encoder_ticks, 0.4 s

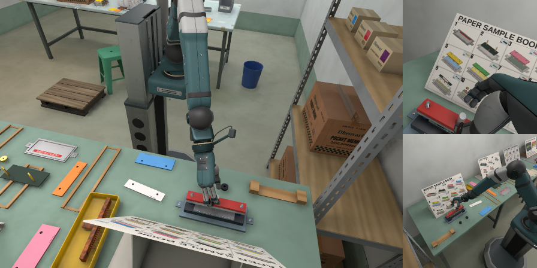R joints 65 34 110 -7 34, 349 -535 117, 39 -3 -92, -2 -100 2, 40, tips 15 19 124, 23 74 126, 6 75 125. Torso joints 667. Base. Camera 352 -946 740, -12 72 -68, 97 22 7
2783,2430,3296,1971,2438,40,15,19,124,23,74,126,6,75,125,667,0,0,2048

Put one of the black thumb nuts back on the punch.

2782,2414,3295,1989,2439,40,15,19,124,24,74,126,6,75,125,667,0,0,2048
